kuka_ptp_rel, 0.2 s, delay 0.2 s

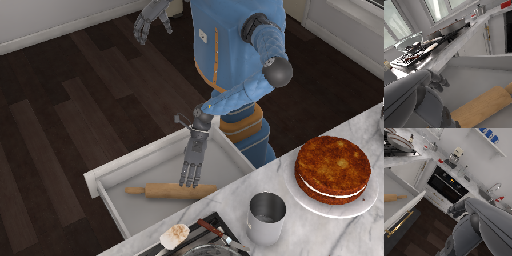R joints 133 4 -84 98 -91 97 -87, 423 27 450, 1 0 -100, 100 -1 1, 96, tips 17 -13 122, 29 106 123, 6 107 125, -18 107 121. L joints -54 122 26 113 38 -59 137, 535 413 132, 24 -3 -97, -57 -81 -11, 89, tips 17 6 124, 28 -100 125, 6 -100 125, -17 -100 121. Torso joints 331. Camera 962 1183 1291, -35 -59 -73, -85 53 -2

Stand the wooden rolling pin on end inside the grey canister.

L: PTP_REL {A1 -0.04, A2 0.03, A3 0.03, A4 -0.05, A5 0.03, A6 0.02, A7 -0.02}
